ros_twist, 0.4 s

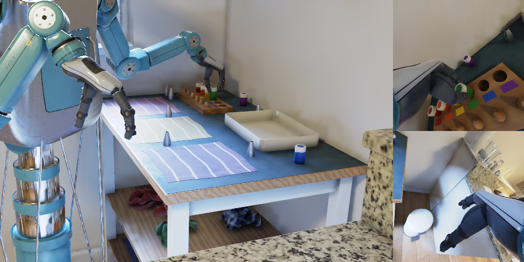R 401 -250 214, 0 0 -100, 100 0 0, 96, tips 15 -12 123, 21 106 124, 4 106 125. L 238 751 69, -1 5 -100, -58 -81 -3, 23, tips 16 -27 125, 21 -65 126, 4 -65 126. Base. Camera 928 -1029 508, -37 88 -31, 92 40 2

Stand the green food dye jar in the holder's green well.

right_twist: {linear: {x: 0.000, y: 0.000, z: 0.000}, angular: {x: 0.00, y: 0.00, z: 0.00}}
right_gripper: {position: 0.096}
right_thumb: {thumb_x: 0.000, thumb_y: 0.000, thumb_z: 0.000}
right_index: {index_x: 0.000, index_y: 0.000, index_z: 0.000}
right_middle: {middle_x: 0.000, middle_y: 0.000, middle_z: 0.000}
left_twist: {linear: {x: 0.000, y: 0.000, z: -0.024}, angular: {x: 0.00, y: 0.00, z: 0.00}}
left_gripper: {position: 0.008}
left_thumb: {thumb_x: 0.000, thumb_y: 0.000, thumb_z: 0.000}
left_index: {index_x: 0.000, index_y: 0.000, index_z: 0.000}
left_middle: {middle_x: 0.000, middle_y: 0.000, middle_z: 0.000}
cmd_vel: {linear: {x: 0.000, y: 0.000}, angular: {z: 0.000}}
